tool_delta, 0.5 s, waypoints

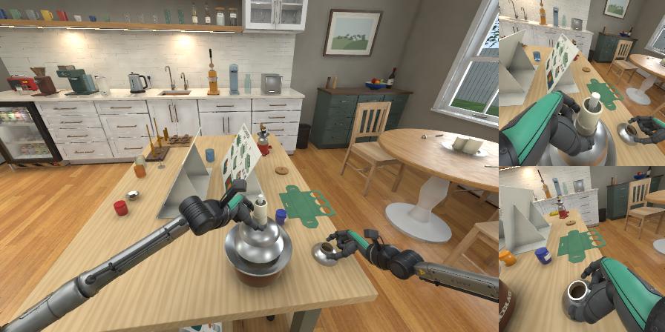R 284 575 451, -68 70 22, 32 1 95, 38, tips 15 11 124, 15 83 126, 6 44 74, -10 40 66, -21 39 60. L 30 417 421, 70 71 8, 13 -2 -99, 28, tips 15 -16 124, 15 -73 125, 6 -45 63, -10 -43 56, -22 -42 51. Base. Camera 618, 1 50 87, 100 -1 0

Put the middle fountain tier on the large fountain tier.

R498502505500500500499t500502500i500499500m500500500r500501500l500501500 L500500500500500500485t502478496i503521495m500500500r500500500l500500500 B500500500
